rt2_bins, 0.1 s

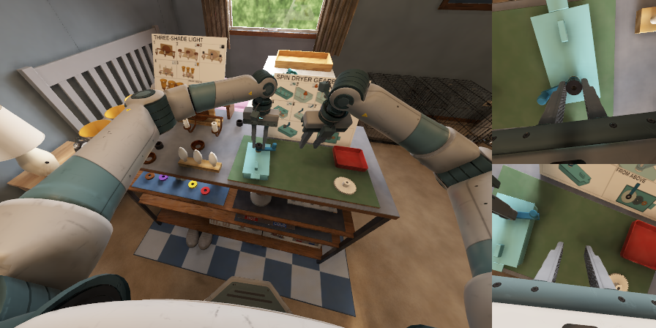R 629 -166 145, 33 5 -94, 13 -99 0, 42. L 676 23 78, 0 0 -100, 5 100 0, 31. Base. Camera 134 9 563, 66 9 -75, 13 -99 0

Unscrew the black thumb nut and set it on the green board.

0 128 128 128 128 128 128 171 128 128 128 128 128 170 255 128 128 128
